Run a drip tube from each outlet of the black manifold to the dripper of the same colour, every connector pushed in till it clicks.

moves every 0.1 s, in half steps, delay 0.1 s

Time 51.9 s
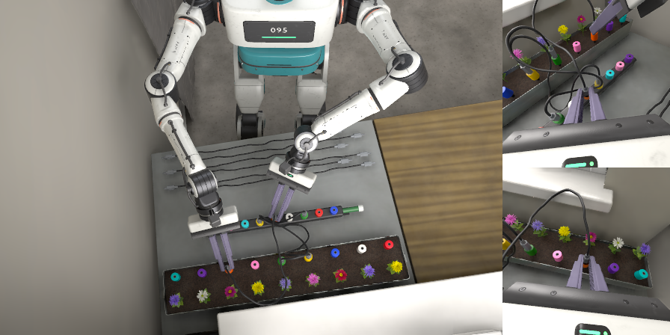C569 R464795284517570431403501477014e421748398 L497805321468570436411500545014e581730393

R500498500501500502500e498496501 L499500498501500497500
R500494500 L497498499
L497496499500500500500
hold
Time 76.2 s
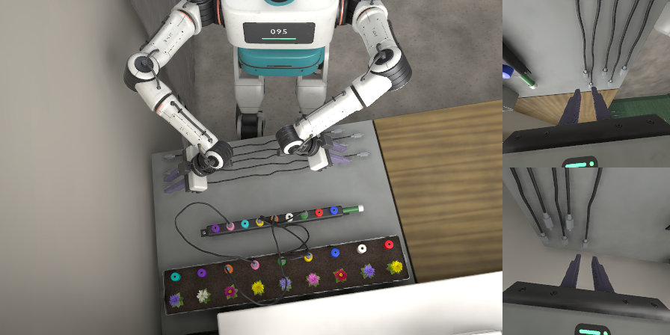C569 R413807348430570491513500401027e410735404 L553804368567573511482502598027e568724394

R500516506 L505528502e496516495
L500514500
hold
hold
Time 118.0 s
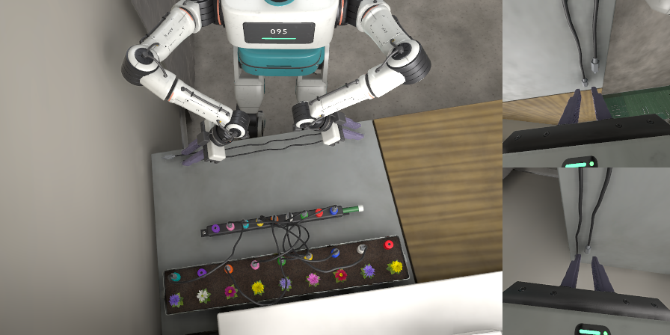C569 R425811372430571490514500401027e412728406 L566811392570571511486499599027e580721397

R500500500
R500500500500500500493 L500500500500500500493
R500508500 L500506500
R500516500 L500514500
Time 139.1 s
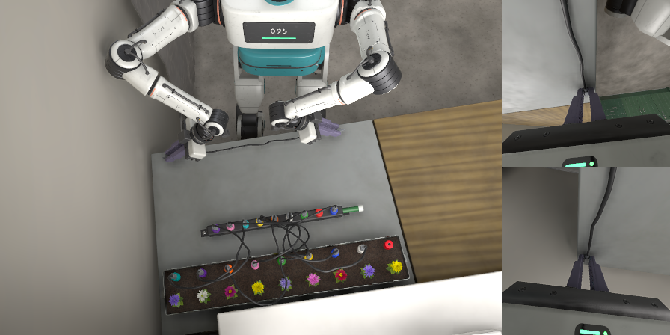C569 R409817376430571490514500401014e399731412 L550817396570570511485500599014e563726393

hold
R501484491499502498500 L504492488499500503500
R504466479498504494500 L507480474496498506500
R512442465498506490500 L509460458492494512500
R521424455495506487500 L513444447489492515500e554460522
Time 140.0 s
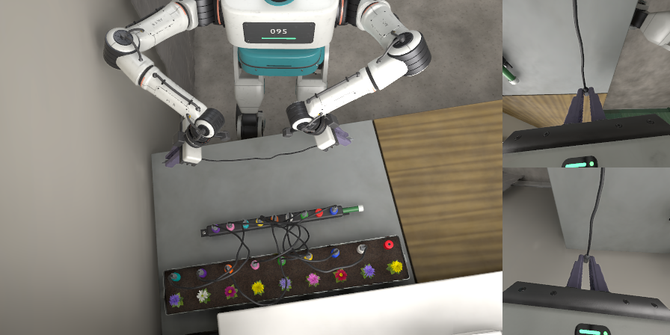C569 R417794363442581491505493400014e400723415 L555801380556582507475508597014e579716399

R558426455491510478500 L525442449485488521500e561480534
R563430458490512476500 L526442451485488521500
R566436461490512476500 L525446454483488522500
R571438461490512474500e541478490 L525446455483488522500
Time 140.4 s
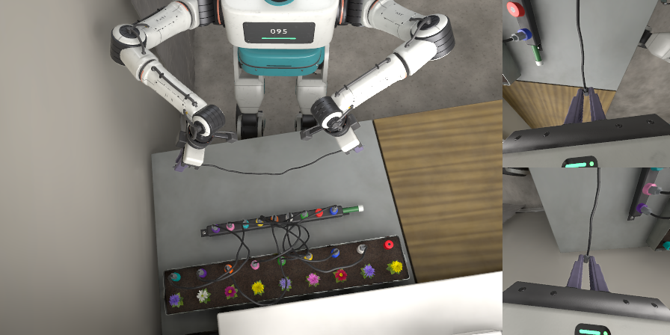C569 R430778353456589490495487401014e406718414 L560788369542591502464514592014e592711406

R576442463490512474500e543480489 L528448457483488522500
R578446464489514472500e542486487 L528450457483486522500
R581452466489514472500e542490487 L525454455482486524500
R584454467489514472500e542492487 L526456457482486524500
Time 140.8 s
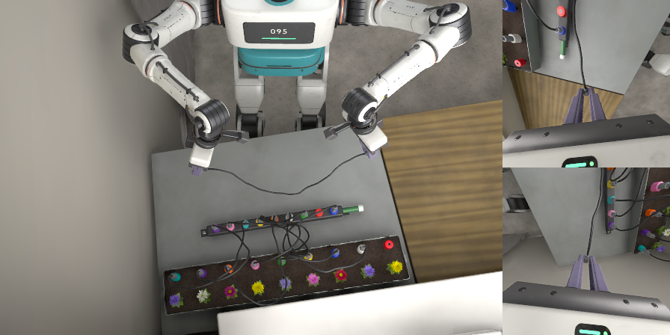C569 R447766345474596487481482403014e416714411 L566777360525596493452518586014e603711414

R584460468489514472500e539494489 L526458457481486523500
R585466470488514470500e535496490 L526460457483488522500
R588472471488514470500e532498494 L524464458484488524500
R590474473488514470500e529500493 L524468458482486524500
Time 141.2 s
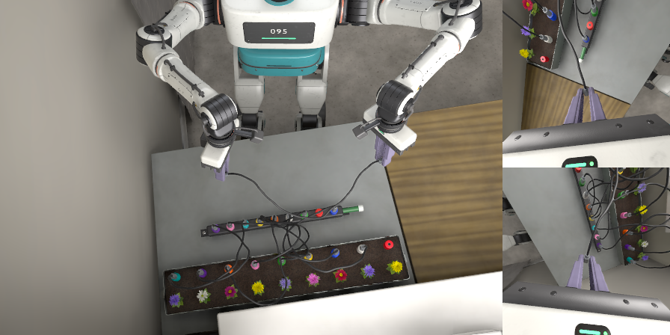C569 R466757339493598481467480408014e425712408 L572768350509598482441520578014e612712419

R591480474489514468500e523504493 L526472457482486524500
R589488475489514468500e517506493 L524476458482486524500
R590496477487514468500 L521480455482486524500
R591502479488514470500 L520484453482486524500
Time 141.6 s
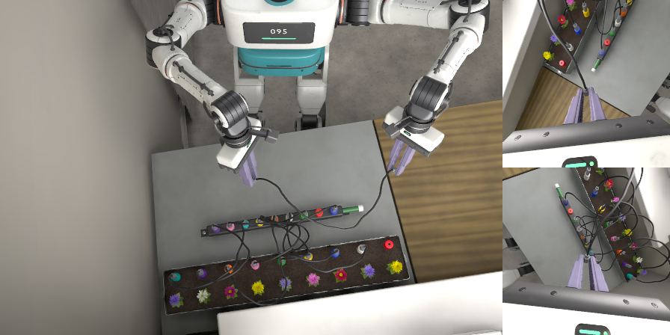C569 R485754333513596473453482414014e431713407 L577762341493595469429517569014e618716424

R590510481488514470500 L519492451482486524500
R590520481489514468500e496516491 L517498450482486524500
R588530482489514468500 L513506447482486524500
R582542484490514470500 L512516444481486523500
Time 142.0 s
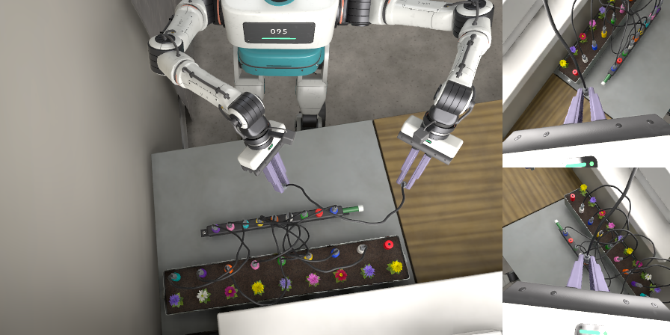C569 R505757329530588463440488421014e432716405 L581761330480588456420512559014e623722426

R577554487489514472500 L508530439481486523500e514528503
R571566489489512472500 L503540436483488522500e510528498
R559580492490510476500 L496550437485490521500e504530488
R548588491494510479500 L490562437488490518500
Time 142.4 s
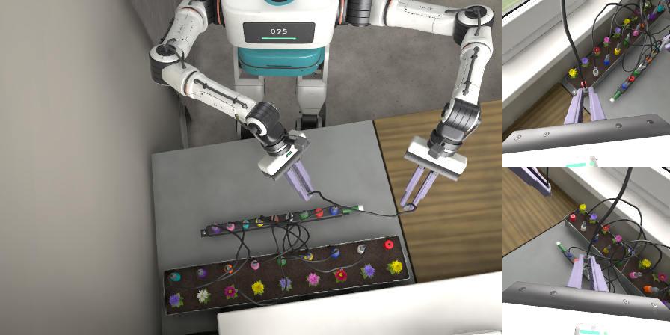C569 R522769327543577453430495428014e431722402 L582768317471577443413504550014e626728426

R536594494496508484500e503536486 L485568441490492513500
R527596498496504489500e507534486 L482568445494496507500
R517588500e508534488 L481562454
R508576499e509532490 L483554464
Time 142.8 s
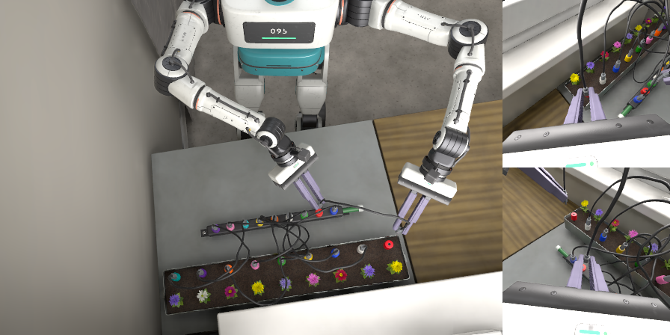C569 R529790326548571448427500432014e432730399 L579782305468571438411500546014e624734420

R504550500e508524493 L489536477
R502530499e505514496 L492522486
R498514501 L496510495
hold
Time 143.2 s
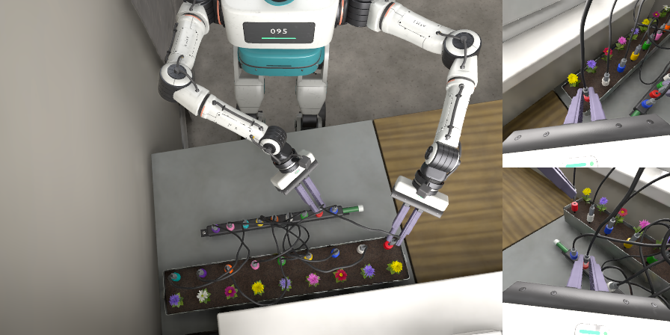C569 R530800326549571448427500432014e433736397 L577789300468571437411500546014e620737414

hold
hold
L500500500
hold
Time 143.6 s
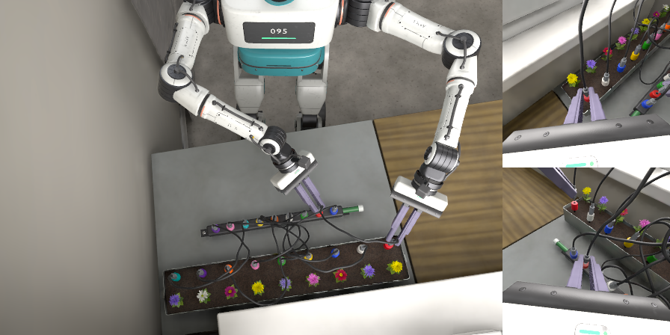C569 R530800326548571448427500432014e433736397 L577789300468571437411500546014e620737414

L502500499
hold
hold
hold
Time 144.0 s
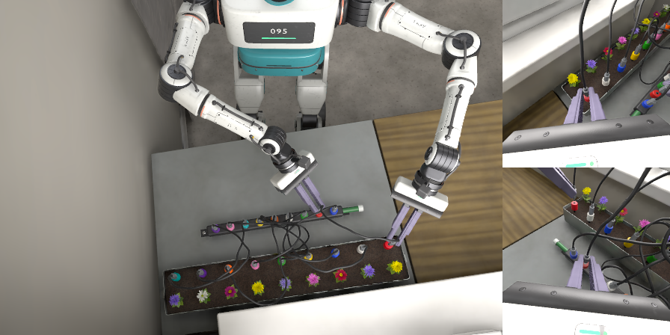C569 R530800326548571448427500432014e433736397 L577789300468571437411500546014e620737414

R502506499 L500504500
R502510499 L497510499
R502512499 L497512499
R500512500 L500512500
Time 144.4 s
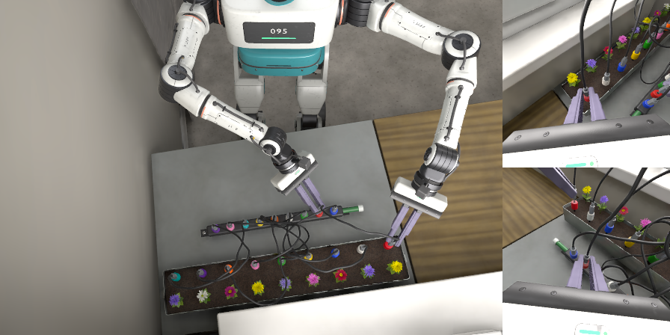C569 R530801325548571448427500432014e434736397 L577791299468571437411500546014e620737414

R498514501503500501500 L503514501
R498516501 L503520501502500499500
R497522499 L503526501506500498500
R496528500503500503500 L503536503507500497500
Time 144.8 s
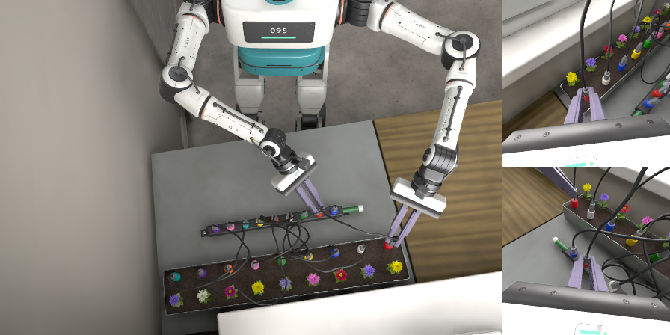C569 R530803326549570448427501432014e434738397 L577792299468570437411500546014e620738414

R494534500506502504500 L505546502509500496500
R494542500509502505500 L506556504511500496500
R492552501509502507500 L508564503513500495500
R489560500512500508500 L509576505515500494500
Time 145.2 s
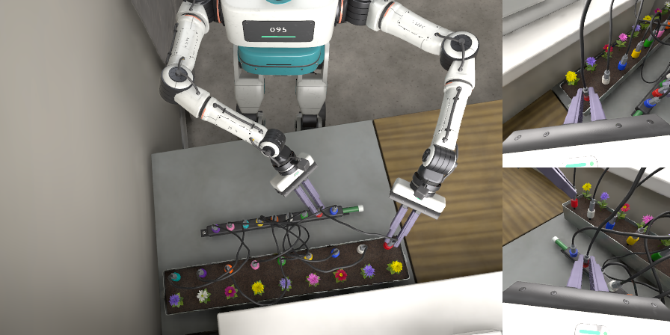C569 R530804325549570448427501432014e434739396 L577793300468570437411500546014e620739413

R489564500 L509582505517500495500
R487564501513502510500 L509588507520500492500
L509588507520500492500
R487562501 L509572507
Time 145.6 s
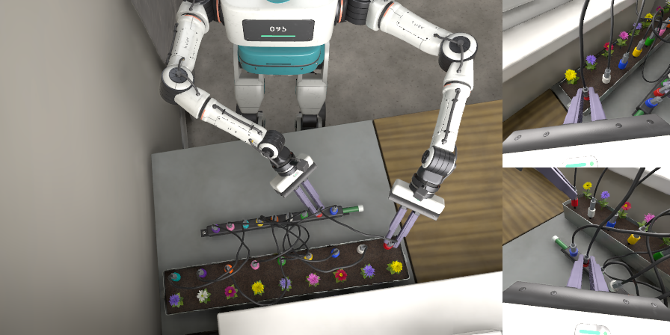C569 R530805325550570449427502431014e434741396 L577795299468570437411500545014e619741412

R492548501510502509500e512504497 L509556505513500495500
R494532500506502509500e509492501 L506536504509500496500
R497518499502502506500 L503518501507500497500e496488500
R500506500501502504500 L501504502503500497500e498488501
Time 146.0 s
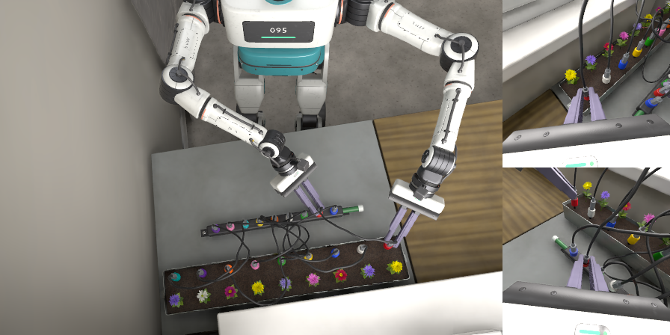C569 R530805325550570448427501432014e434739396 L577795299467570436411500545014e620741413

R500500500 L500496500e498492501
R500498500501500502500 L500494500502500499500e498492501
L500492500500500500500e500496500
Le500496500
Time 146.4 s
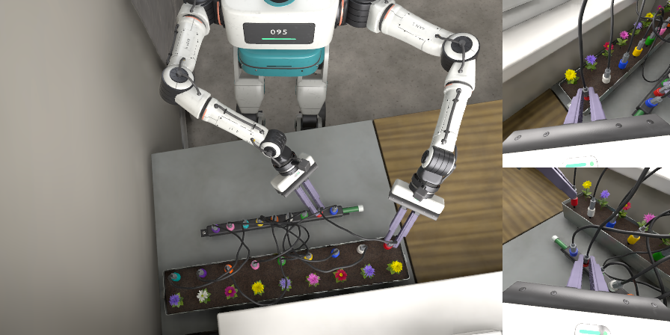C569 R530805325549571448427501432014e434738397 L577795299468571437411500545014e620739414

hold
hold
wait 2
R500498500500500500513 L500496500500500500513
L499500498
